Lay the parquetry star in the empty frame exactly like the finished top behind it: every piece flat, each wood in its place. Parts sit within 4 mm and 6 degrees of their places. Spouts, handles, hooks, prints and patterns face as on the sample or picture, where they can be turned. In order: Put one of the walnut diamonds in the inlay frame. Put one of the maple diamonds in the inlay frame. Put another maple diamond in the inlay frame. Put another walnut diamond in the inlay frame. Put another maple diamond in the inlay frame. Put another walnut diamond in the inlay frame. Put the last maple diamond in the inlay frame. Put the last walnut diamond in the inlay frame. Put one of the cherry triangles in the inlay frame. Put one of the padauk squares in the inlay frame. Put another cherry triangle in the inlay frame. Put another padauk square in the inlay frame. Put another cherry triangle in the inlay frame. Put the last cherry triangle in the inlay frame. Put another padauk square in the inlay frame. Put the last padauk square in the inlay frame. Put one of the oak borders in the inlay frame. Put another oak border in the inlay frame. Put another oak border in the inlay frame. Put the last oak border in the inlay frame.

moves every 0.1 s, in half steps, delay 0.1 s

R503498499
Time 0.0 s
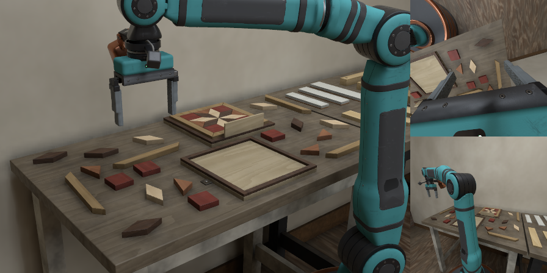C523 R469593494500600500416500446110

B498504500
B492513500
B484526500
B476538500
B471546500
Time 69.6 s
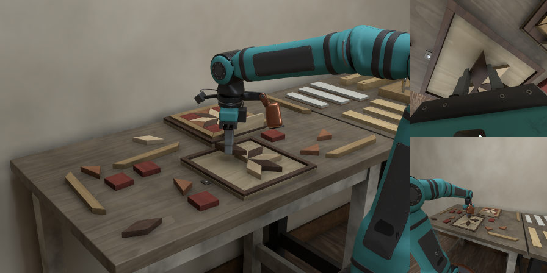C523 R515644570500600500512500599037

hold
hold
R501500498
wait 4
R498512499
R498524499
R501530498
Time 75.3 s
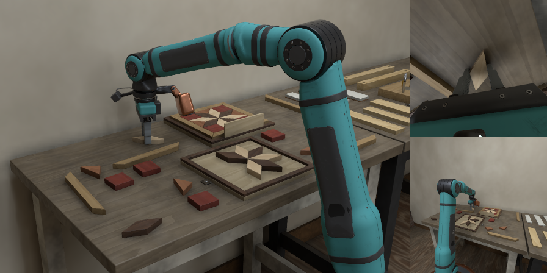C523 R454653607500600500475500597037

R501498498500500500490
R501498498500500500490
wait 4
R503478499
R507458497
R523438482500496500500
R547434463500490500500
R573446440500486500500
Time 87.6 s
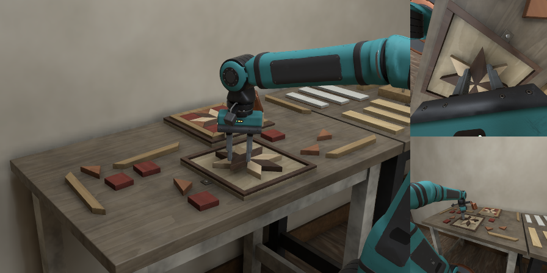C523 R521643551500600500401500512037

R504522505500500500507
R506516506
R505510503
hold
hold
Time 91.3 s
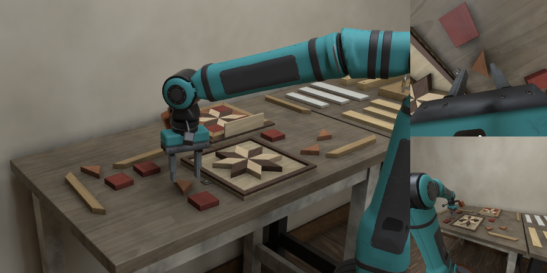C523 R487649534500600500407500464052

R501520498
hold
hold
R503500499
R503500499500500500460
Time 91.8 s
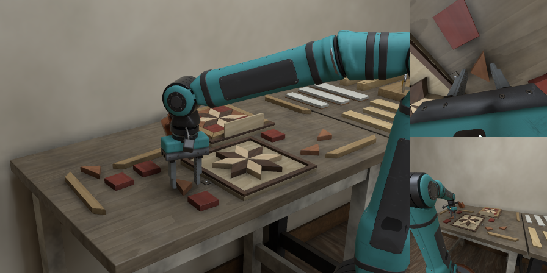C523 R486652533500600500407500464052

R503498499500500500460
R501498498500500500460
R501498498500500500490
R501498498500500500490
R503498499500500500490
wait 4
R500478500
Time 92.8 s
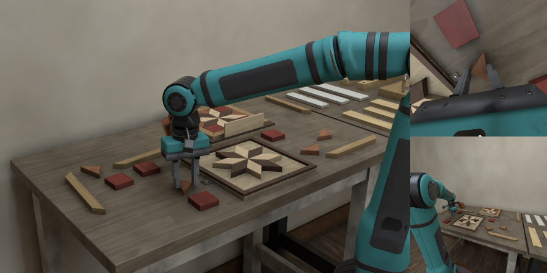C523 R487652533500600500407500464037

R503460502500498500500
R519442512500492500500
R537436524500486500500
R561448539500478500500
R577462551500474500500
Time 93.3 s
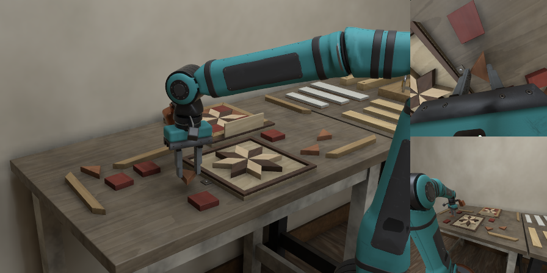C523 R488646535500600500408500460037

R589482558500472500500
R590494559500472500500
R581506551501474498500
R566512542501476498500
R542510527503482499500
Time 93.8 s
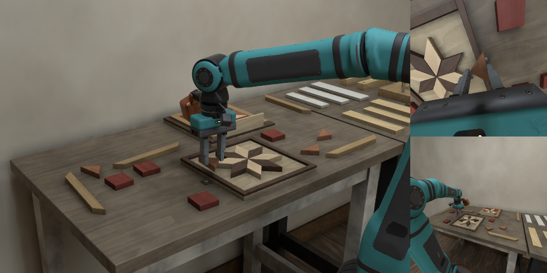C523 R505642546500600499417499444037

R525506513
hold
hold
hold
hold
R499512497
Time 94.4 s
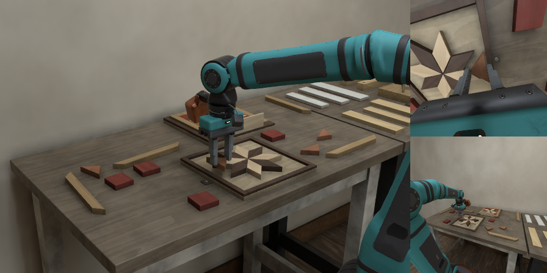C523 R509643549500600500421500438037

R499524497
R499532497
R499528497500500500507
R499520497
R499514497
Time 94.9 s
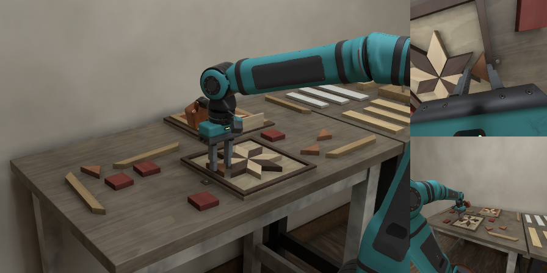C523 R509647549500600500421500439037

hold
hold
hold
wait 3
R501498498500500500510
R501498498500500500503
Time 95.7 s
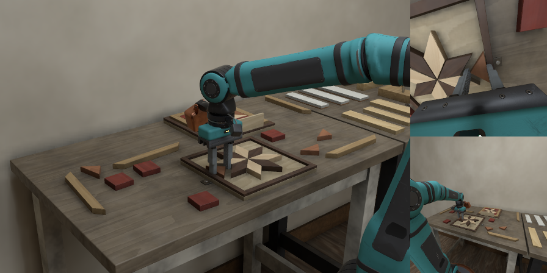C523 R509649549500600500421500438037

R501488498
R501468498
R483454497
R452450493
R418460488
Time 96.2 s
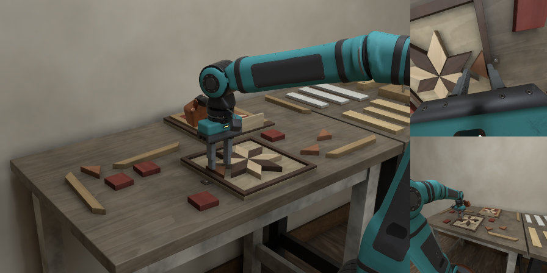C523 R508645548500600500421500439040

R391474485
R374486482500498500528
R369494479
R366498479
R366498479499498502500
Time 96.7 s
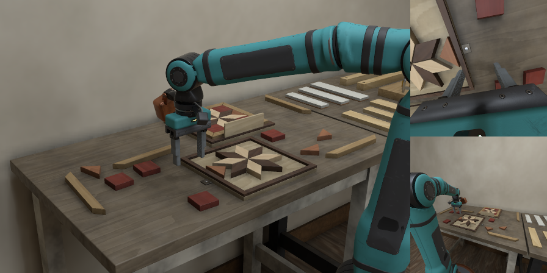C523 R486641546500600500422501438068

R366498479
R366498479499498502500
R368502480499498502500
R368510480
R380518483500498500500
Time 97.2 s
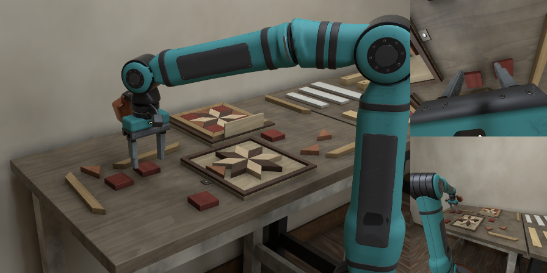C523 R460641542500600500422500437068

R403528486
R435528490500498500500
R465520495499498502500
hold
hold
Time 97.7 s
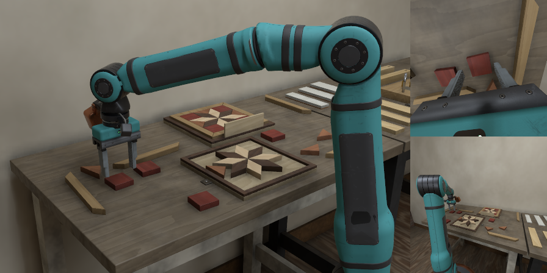C523 R444646540501600500423501436068

R501498498
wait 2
R503512499
R501526498
R501532498
R501528498
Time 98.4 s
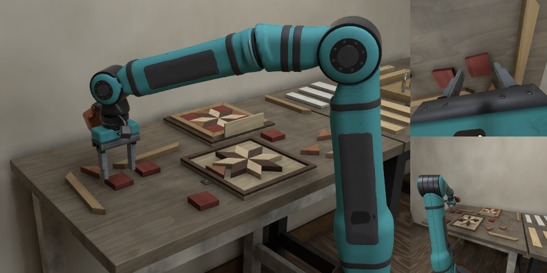C523 R444647539500600500423500436068

R503518499
R503510499
R503504499
hold
hold
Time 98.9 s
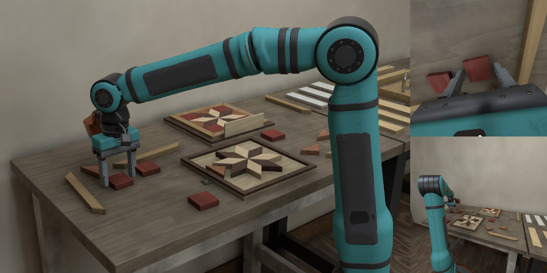C523 R443652539500600500423500436068

R503498499500500500460
R503498499500500500460
R503498499500500500460
R503498499500500500490
R503498499500500500490
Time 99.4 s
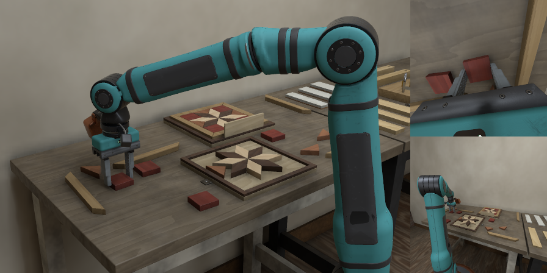C523 R444652539500600500423500436053

R503498499500500500490
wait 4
R503478499
R507458500500498500500
R530438505502486501500
R560432510502474501500
R595444515500462500500
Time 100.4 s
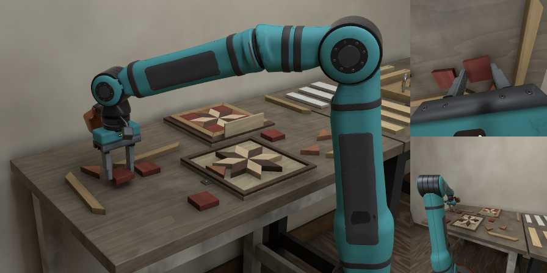C523 R445647540500600500426500433053

R619464518500454500500
R634482521500450500500
R641492521500448500500
R643494522500446500500
R643496522500446500500
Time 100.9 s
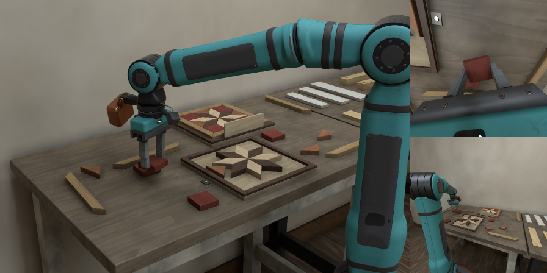C523 R466641543500600500447500415053

R643496522501446498500
R643498522501446498500
R643498522501446498500
R641498521500448500500
R641498521500448500500
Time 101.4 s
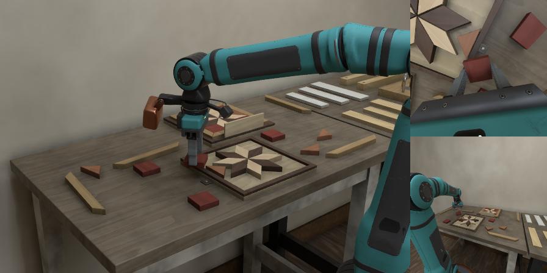C523 R495641548500600500484500401053

R641498521500448500500
R643498522501446498500
R643498522501446498500
R643498522501446498500
R641498521501446498500
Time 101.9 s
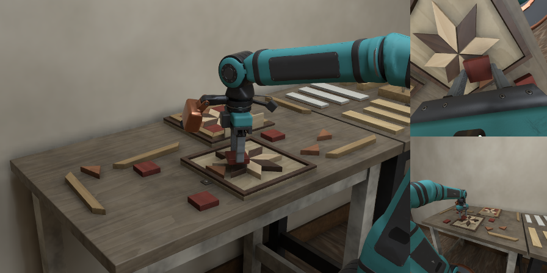C523 R520641552499600500516500401053

R641500521501446498500
R639504519501448498500
R621508518501450498500
R597512514501456498500
R563510509501468498500
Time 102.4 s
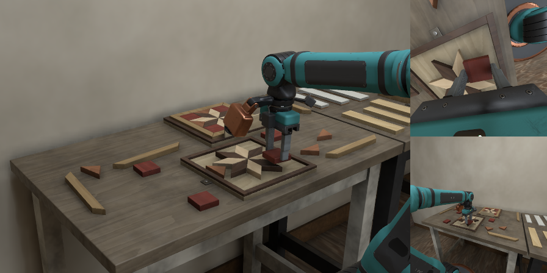C523 R548642557499600500553500415053

hold
hold
hold
hold
hold
R500512500
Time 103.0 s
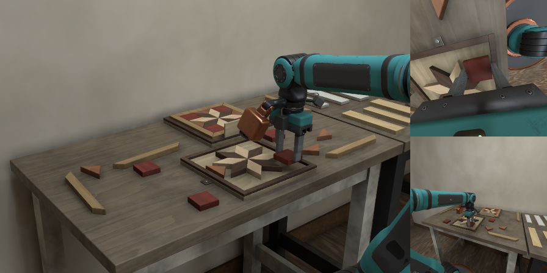C523 R554643558500600500562500421053

R500524500
R498532499
R498528499500500500507
R498522499
R499514497
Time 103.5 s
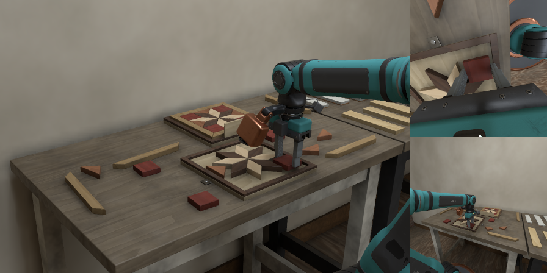C523 R554648558500600500562500421054

R499508497
hold
hold
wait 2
R500500500500500500510
R500500500500500500503
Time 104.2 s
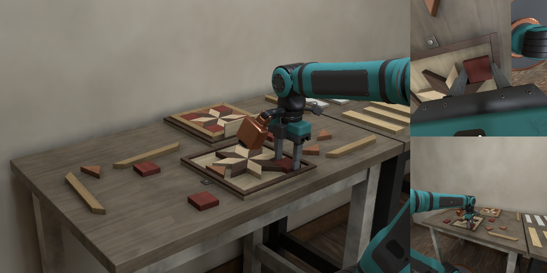C523 R554649557500600500562500421054

R500488500
R501466498
R515452514
R537450542
R563460576
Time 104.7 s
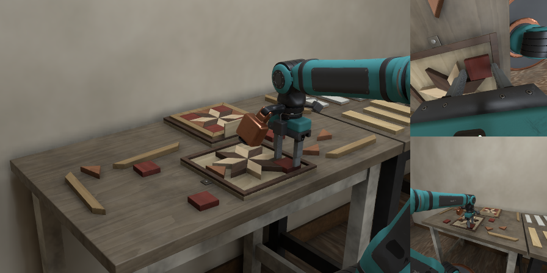C523 R554646558500600500562500421057

R582474599
R593490611500502500492
R600504615
R594518607
R578530587
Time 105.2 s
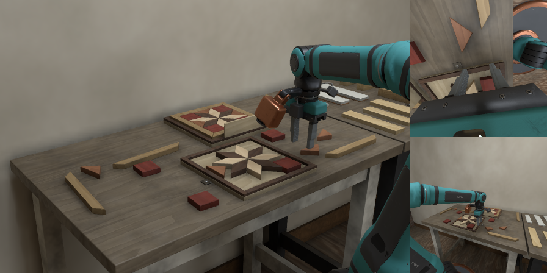C523 R568641575499600499561500421049

R556532561
R532522535
hold
hold
hold
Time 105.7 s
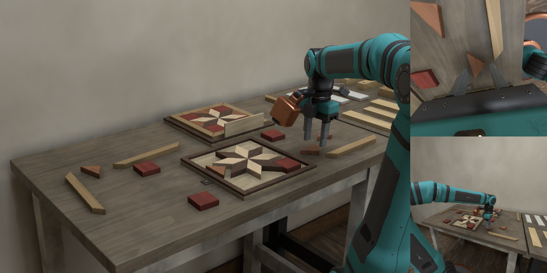C523 R579646587499600499561500421049

hold
hold
hold
R499500497
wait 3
R501512498
R501526498
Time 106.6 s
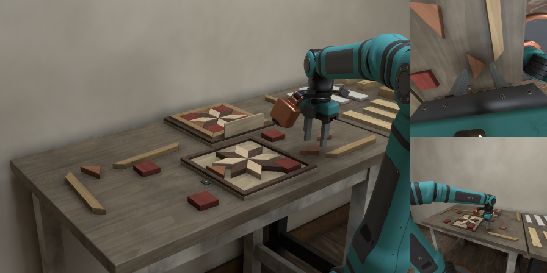C523 R579647588500600500561500421049

R501532498
R499530497
R499520497
hold
R501504498
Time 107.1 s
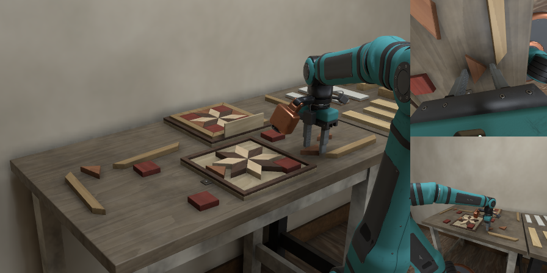C523 R578652587500600500561500421049

hold
R501500498500500500460
R500500500500500500460
R500498500500500500460
R500498500500500500490
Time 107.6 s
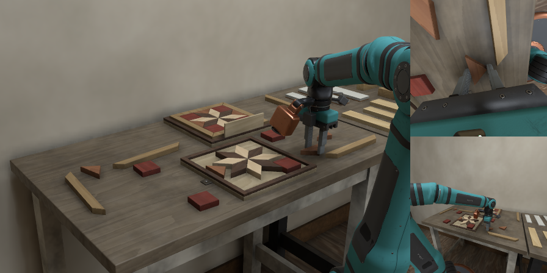C523 R578652587500600500561500421037

R501498498500500500490
R501498498500500500490
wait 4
R501480498
R499462497500502500500
R495452497500512500500
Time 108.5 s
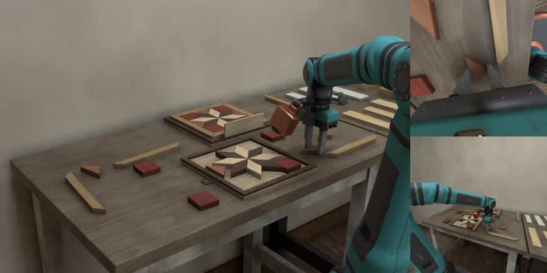C523 R578652588500600500561500421037

R490452496500526500500
R481462493500540500500
R475468491500548500500
R467474489502552501500
R464480486500554500500
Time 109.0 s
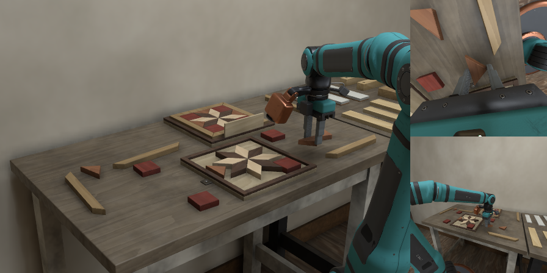C523 R577645587500600499549500413037

R461484487500554500500
R459488486500554500500
R459492486502554501500
R459494486502554501500
R459496486502554501500
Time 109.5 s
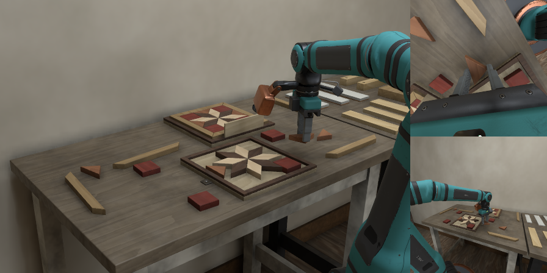C523 R569641585500600500511500401037

R458498488500554500500
R456498487500554500500
R456498487500554500500
R457500485500554500500
R459500486502554501500
